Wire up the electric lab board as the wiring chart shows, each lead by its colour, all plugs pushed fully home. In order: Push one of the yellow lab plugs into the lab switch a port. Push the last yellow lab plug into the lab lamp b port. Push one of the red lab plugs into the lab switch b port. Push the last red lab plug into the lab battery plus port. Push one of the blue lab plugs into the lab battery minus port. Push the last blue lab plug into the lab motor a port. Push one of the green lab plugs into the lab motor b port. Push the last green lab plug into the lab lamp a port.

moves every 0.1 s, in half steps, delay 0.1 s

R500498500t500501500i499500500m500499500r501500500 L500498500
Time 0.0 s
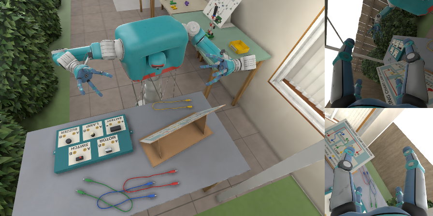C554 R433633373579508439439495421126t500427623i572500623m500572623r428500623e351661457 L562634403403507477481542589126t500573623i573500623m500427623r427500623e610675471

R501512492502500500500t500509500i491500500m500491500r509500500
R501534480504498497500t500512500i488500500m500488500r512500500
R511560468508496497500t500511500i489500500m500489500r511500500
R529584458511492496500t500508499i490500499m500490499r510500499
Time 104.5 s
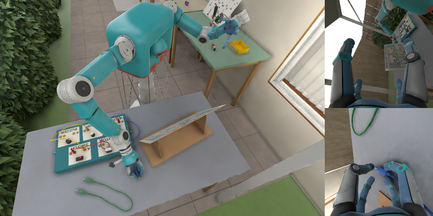C554 R475719302536574444531547582032t500477623i522500623m500523623r477500623e426615347 L586616458434507425434542562126t500573623i573500623m500427623r427500623e583661535

R498504500m500501501
Ri502500501
Ri503500501
Rt500504500i498500501m500498501r504500500
R500504502t500505500i497500501m500497501
Rt500505500i497500501m500497501r505500500
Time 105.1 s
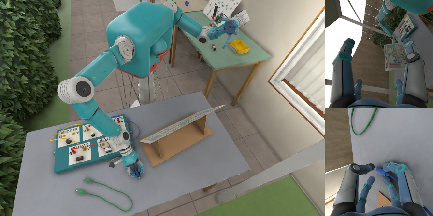C554 R475720303536574444531547582028t500479623i520500622m500520623r478500623e426615347 L586616458434507425434542562126t500573623i573500623m500427623r427500623e583661535

R500504502t500505500i497500501m500496501r505500500
R500504500t500505500i496500501m500496501r505500500
Rt500505500i501500500m500501500r505500500
R500504500t500505500i502500500m500502500r505500500
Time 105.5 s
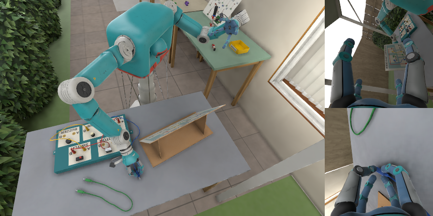C554 R475720303536574444531547582017t500485623i516500623m500516623r483500623e426616347 L586616458434507425434542562126t500573623i573500623m500427623r427500623e583661535

Rt500505500r505500500
R498506500t500505500r505500500
Rt500505500r505500500
Rt500505500r505500500
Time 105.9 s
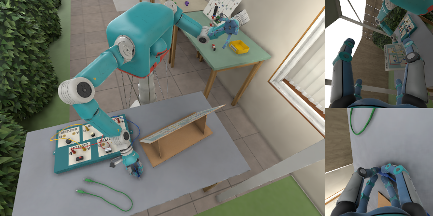C554 R476720303536574444531548582011t500491623i516500622m500516622r489500623e426616347 L586616458434507425434542562126t500573623i573500623m500427623r427500623e583661535

Rt500505500r506500500
R498508500t500505500r506500500
Rt500502499m500501501r504500499
Rt500511492i488500494m500487494r516500489
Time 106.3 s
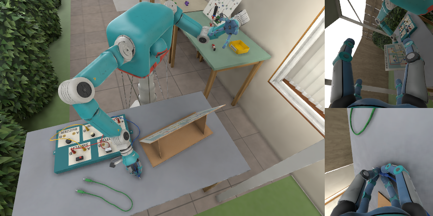C554 R476720303536574444531548582008t500494625i516500622m500516622r492500625e426616347 L586616459434507425434542562126t500573623i573500623m500427623r427500623e583661535

Rt500520485i475500485m500475484r528500477
R498506500t500526479i468500476m500468475r534500467
R498490502t500524480i470500477m500469476
R498472502t500523481i471500478m500470477r533500469
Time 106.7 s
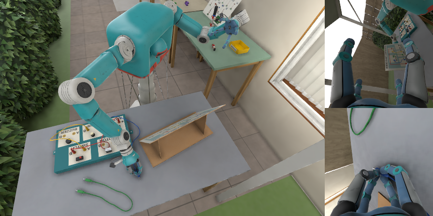C554 R476720303536574443531548582003t500496622i513500621m500513621r494500623e426616347 L586616458434507425434542562126t500573623i573500623m500427623r427500623e583661535

R496448503t500520485i474500481m500473481r530500474
R491430510502498498500t500515490i480500487m500479487r525500481
R485412517511484496500
R479398522521470494500r525500481
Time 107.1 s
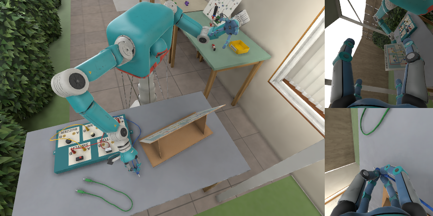C554 R474709304538575446530546584002t500498621i513500621m500513621r494500623e422609350 L586616458434507425434542562126t500573623i573500623m500427623r427500623e583661535

R472398529529460493500t500516488i478500486m500477485r526500479
R465410534534454496500t500518486i475500483m500474482r529500475
R462424537537448502500t500520484i472500480m500471479r532500472
R460432539538446508500t500521483i471500478m500470477r533500470
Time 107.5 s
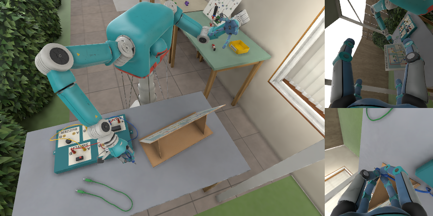C554 R469689311552582477504525597002t500498621i513500621m500513621r494500623e411594362 L586616458434507425434542562126t500573623i573500623m500427623r427500623e583661535

R462440541537444514500
R462448541536442522500
R464458541532442531500
R466466540524442536500
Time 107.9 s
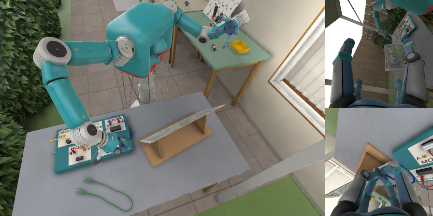C554 R461677321542589520462497593001t500498621i512500621m500513621r494500623e409591365 L586616458434507425434542562126t500573623i573500623m500427623r427500623e583661535

R468472540517444542500
R468480540508446547500
R470488538498450551500
R474496537491452552500
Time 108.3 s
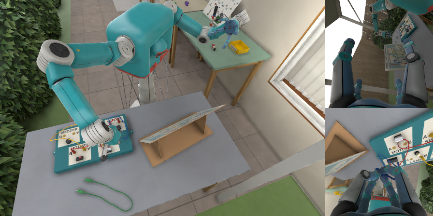C554 R453673330500592538434471570001t500498621i512500621m500513621r494500623e413591362 L586616458434507425434542562126t500573623i573500623m500427623r427500623e583661535

R477504534483458554500
R477510532474462551500i472501478
R479520530466464548500i472501478
R483532529459468545500i472501478
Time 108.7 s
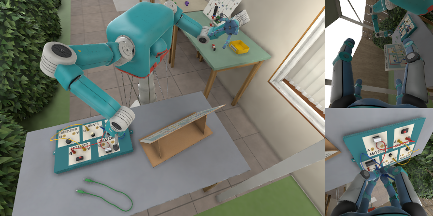C554 R447674337455587518430453554001t500499621i512500621m500513621r494500623e416592360 L586616458434507425434542562126t500573623i573500623m500427623r427500623e583661535

R486552525458474540500i472501478m499470477
R487570518461480531500t500518486i474501481m499472480r530500474
R490592512474488517500t500514490i480501487m499478486r525500481
R495604507491496506500i480501487m499478486
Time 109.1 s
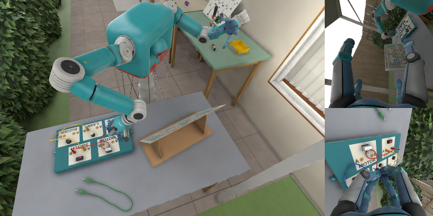C554 R444687341432572484434450556001t500499621i512500621m500513621r494500623e422601352 L586616458434507425434542562126t500573623i573500623m500427623r427500623e583661535

R499588504i480501487m499478486
R498560502t500516488i477501484m499475483r528500477
R498528502t500515489i479501486m499477485r527500479e513520494
R498508500t500514490i480501487m499478486r525500481
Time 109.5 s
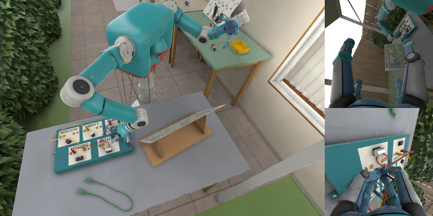C554 R443704342431571483434450556001t500498621i512500621m500513621r494500623e427617346 L586616458434507425434542562126t500573623i573500623m500427623r427500623e583661535

Ri480501487m499478486
Ri480501487m499478486
Ri480501487m499478486
Ri480501487m499478486
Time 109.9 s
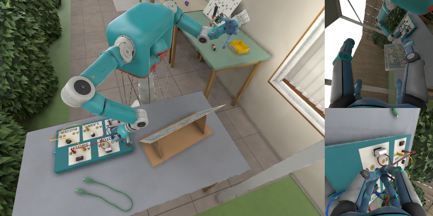C554 R444704342432571483434450556001t500498621i512500621m500513621r493500623e427616346 L586616458434507425434542562126t500573623i573500623m500427623r427500623e583661535

Ri480501487m499478486
Ri480502487m499478486
Ri480502487m499478486
Ri480502487m499478486
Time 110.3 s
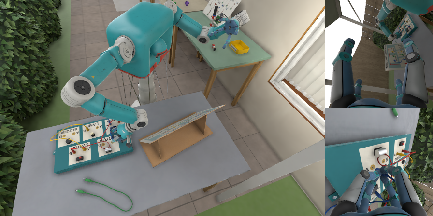C554 R444704342432571483434450556001t500498621i512500621m500513621r493500623e427616347 L586616458434507425434542562126t500573623i573500623m500427623r427500623e583661535

Ri480502487m499478486
Ri480502487m498478486
R496500503i480502487m498478486
R491506508496500499500i480502487m498478486
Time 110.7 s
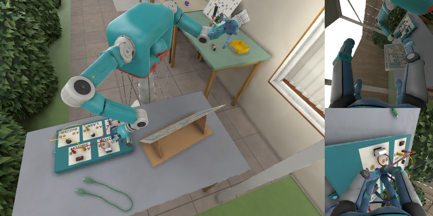C554 R444704342432571483434450556001t500498621i512500621m500513621r493500623e427616347 L586616458434507425434542562126t500573623i573500623m500427623r427500623e583661535

R488512512491500497500i480502487m498478486
R488512510491500497500i480502487m498478486
R489508506494500499500i480502487m498478486
R492506503i480502487m498478486
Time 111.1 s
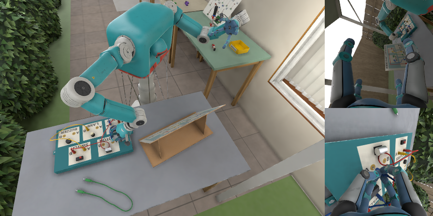C554 R441707343433571479433454559001t500498621i512500621m500513621r493500623e427617347 L586616458434507425434542562126t500573623i573500623m500427623r427500623e583661535

R496506501i480502487m498478486
R496504499i480502487m498478486
R496502501i480502487m498478486
R498504500i480502487m498478486
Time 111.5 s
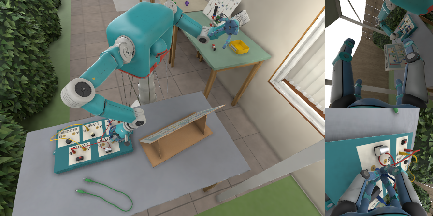C554 R440708343433571479433454559001t500498621i512500621m500513621r493500623e427618346 L586616458434507425434542562126t500573623i573500623m500427623r427500623e583661535

R500504500i480502487m498478486
R498504500i480502487m498478486
R498504500i480502487m498478486
Rt500516489i478502485m498476484r528500478
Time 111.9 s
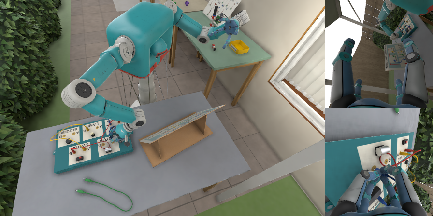C554 R440709343433571479434454559001t500498621i512500621m500514621r493500623e427619346 L586616458434507425434542562126t500573623i573500623m500427623r427500623e583661535

Rt500518486i475502481m498473480r530500474
Rt500520484i472502478m498470477r533500470
Rt500520483i472502477m498470476
R498502502i472502477m498470476
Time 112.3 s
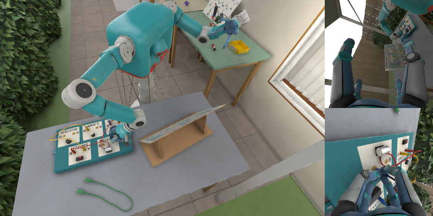C554 R441709343432571479434454559001t500499621i512500621m500514621r494500623e427619346 L586616458434507425434542562126t500573623i573500623m500427623r427500623e583661535

R498508500500500498500i472502478m498470477
R496512501499500496500i472502478m498470477
R496514501i472502478m498470477
R498514500i472502478m498470477
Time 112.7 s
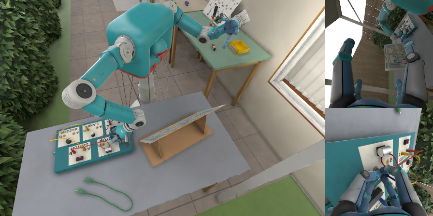C554 R441711343433571478433456560001t500499620i512500621m500514621r494500623e427619346 L586616458434507425434542562126t500573623i573500623m500427623r427500623e583661535

R498516500i472502478m498470477
R496516501i472503478m498470477
R496512501t500519484i472503478m498470477
Ri472503478m498470477
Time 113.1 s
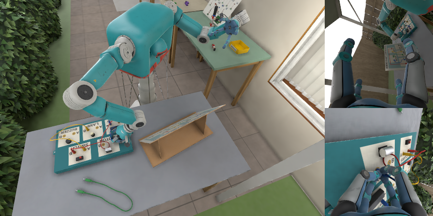C554 R441712343433571478433456560001t500499620i512500621m500514621r494500623e427621346 L586616458434507425434542562126t500573623i573500623m500427623r427500623e583661535

Ri472503478m497470477
Ri472503478m497470477
Rt500513490i480502487m498478486r524500482
R496502503t500503498i495501498m499494498r506500497
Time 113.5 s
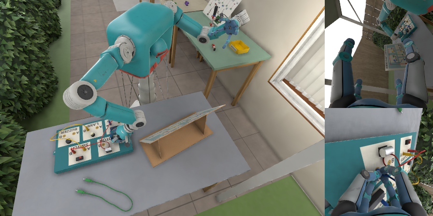C554 R441712343433571478433456560001t500499620i512500621m500514621r494500623e427621346 L586616458434506425434542562126t500573623i573500623m500427623r427500623e583661535

R496498503t500499500i501500500m500501500r499500500
Rt500498500i502500500m500502500r498500500
R498500500500500500500t500497500i503500500m500503500r498500500
Rt500493500i505500500m500505500r495500499
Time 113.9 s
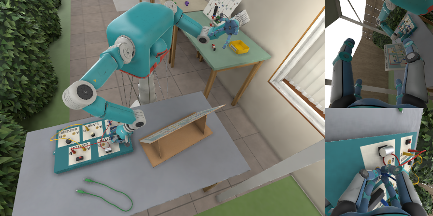C554 R441712344434572478433456559006t500496621i515500622m500516622r490500624e427620346 L586616458434507425434542562126t500573623i573500623m500427623r427500623e583661535

Rt500485501i512500501m500513501r489500499
Rt500485502i514500501m500514501
R498496500i509500501m500507501r491500500
Rt500494502i501500501m500500501r491500502
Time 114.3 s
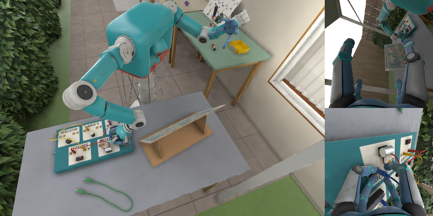C554 R440712343433571478433456559031t500483622i526500622m500527623r484500621e427621346 L586616458434507425434542562126t500573623i573500623m500427623r427500623e583661535

R500496502t500495501r490500502
R505490503t500494501i496500500m500496500r490500502
R513480504t500494501i497500500m500497500r490500502
R524464508t500498500r492500502
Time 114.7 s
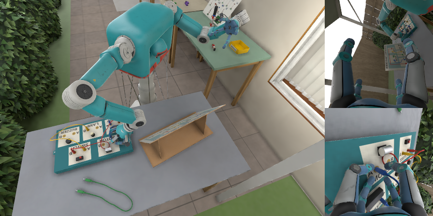C554 R441711344433571478433455559035t500477623i525500623m500525623r476500623e427620346 L586616458434507425434542562126t500573623i573500623m500427623r427500623e583661535

R533444513t500501500r500500501
R537422514r503500500
R535410512r505500499
R528412509
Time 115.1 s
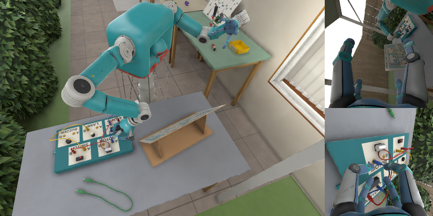C554 R449697346434572478433456559033t500477623i524500623m500524623r474500624e428616346 L586616458434507425434542562126t500573623i573500623m500427623r427500623e583661535

R517430507
R507462505
R500488502
hold
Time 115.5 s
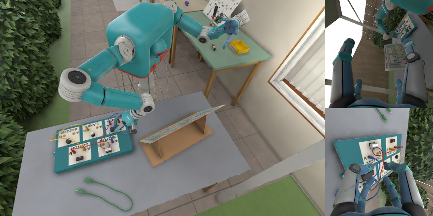C554 R452686348434572478433456559033t500477623i524500623m500523623r476500623e426609348 L586616458434507425434542562126t500573623i573500623m500427623r427500623e583661535

hold
R491484481500502500500
R481468459500504498500
R468462432499512496500
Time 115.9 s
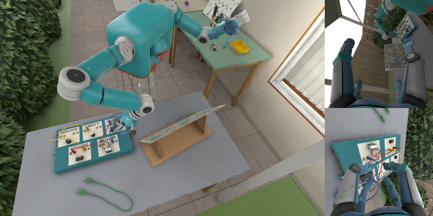C554 R451684344433572479434456560033t500477623i523500623m500523623r477500623e426608349 L586616458434507425434542562126t500573623i573500623m500427623r427500623e583661535

R458468410499518494500
R452482395501524494500
R451496391501526494500
R453514390501528496500
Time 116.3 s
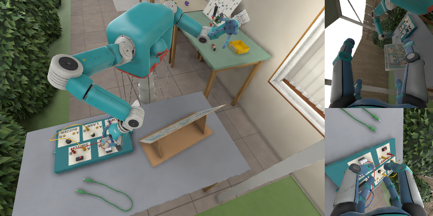C554 R442679325434574489441458569033t500477623i523500623m500523623r477500623e421599354 L586616458434507425434542562126t500573623i573500623m500427623r427500623e583661535

R454530396504528497500
R457546404506528499500
R461558411506526501500
R467568426506522501500e551588467
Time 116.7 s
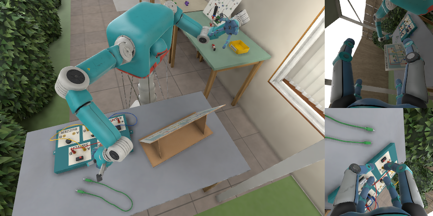C554 R432686303435576506457456579033t500477623i524500623m500523623r477500623e424608349 L586616458434507425434542562126t500573623i573500623m500427623r427500623e583661535

R474574442506518501500
R482574456502512502500
R487568474
R493548485500500500500
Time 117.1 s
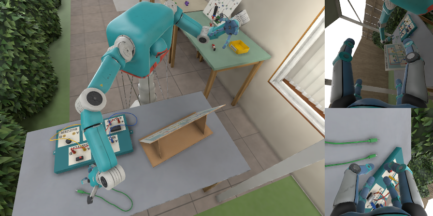C554 R427702292435574517467453582033t500477623i524500623m500523623r477500623e436628343 L586616458434507425434542562126t500573623i573500623m500427623r427500623e583661535

R497522494
hold
hold
R477516508500498500500
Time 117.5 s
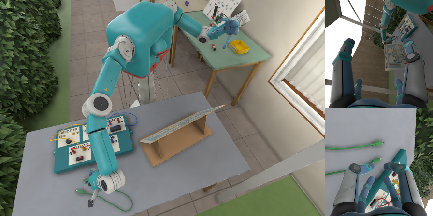C554 R426707290435574517467453582033t500477623i524500623m500523623r477500623e440635343 L586616458434507425434542562126t500573623i573500623m500427623r427500623e583661535

R454536516500496500500
R450544517500494502500
R461542511500494500500
R477536506
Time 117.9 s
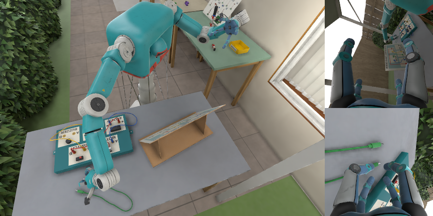C554 R418714293434574515465452580033t500477623i524500623m500523623r477500623e436636344 L586616458434507425434542562126t500573623i573500623m500427623r427500623e583661535

R486526502
R494516501
R498510502
R500508502
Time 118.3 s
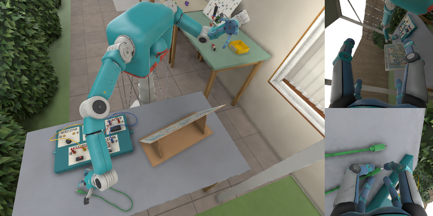C554 R416719293434574514464453580031t500479623i524500623m500523623r477500623e436640345 L586616458434507425434542562126t500573623i573500623m500427623r427500623e583661535

Rt500497501
R500506502500498500500r498500501
hold
Rt500495502
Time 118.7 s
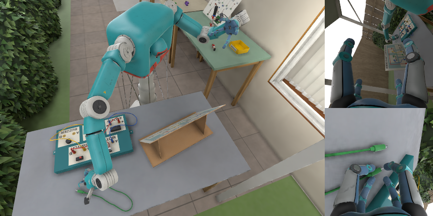C554 R416719293434574513463453580030t500480622i524500623m500523623r479500622e436640345 L586616458434507425434542562126t500573623i573500623m500427623r427500623e583661535

Rt500501501i496500500m500496500r501500501
Rt500502501i495500500m500495500r503500501
R499508504t500503501i495500500m500495500
R499506504t500503501i495500500m500495500r503500501
Rt500503501i495500500m500495500r503500501
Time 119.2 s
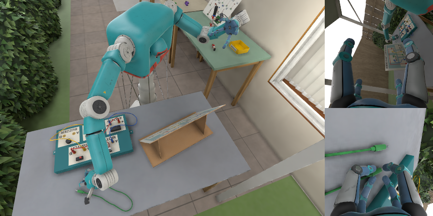C554 R416720293434574513463453580023t500483622i520500623m500520623r483500622e435640345 L586616458434507425434542562126t500573623i573500623m500427623r427500623e583661535

R498504502t500497501i495500500m500495500r498500501
R498506502i495500500m500494500
Ri495500500m500494500
R498506502i494500500m500494500
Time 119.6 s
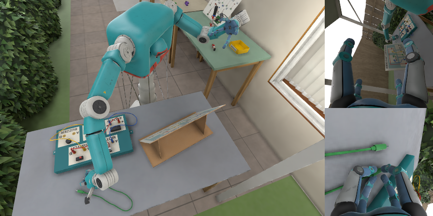C554 R416720294434574513463453580015t500485622i514500623m500514624r484500622e435640345 L586616458434507425434542562126t500573623i573500623m500427623r427500623e583661535

Ri494500500m500494500
R498508502i494500499m500494499
Ri494500499m500494499
Ri494500499m500494499
